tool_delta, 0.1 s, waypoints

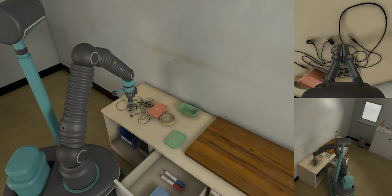R -140 859 1041, 0 100 0, -29 0 96, 0. Camera 1282, -3 61 79, 100 4 0

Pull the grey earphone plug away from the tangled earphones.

R500500500500500499540
